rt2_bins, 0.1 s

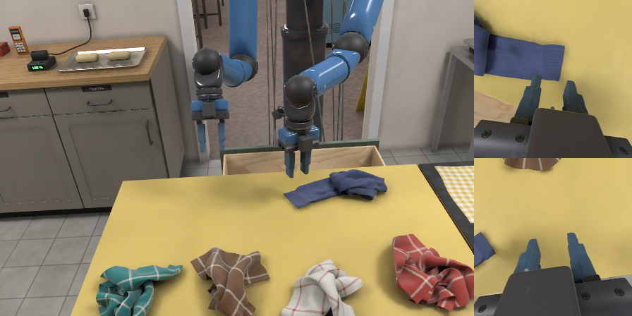R 536 -322 971, 50 0 -87, 0 -100 0, 40. L 558 -102 899, 6 -4 -100, 37 -93 5, 33. Base. Camera 1492 -210 1547, -84 -4 -54, -1 100 -7

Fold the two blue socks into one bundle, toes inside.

0 128 128 119 128 128 128 146 128 129 119 128 128 128 164 128 128 128
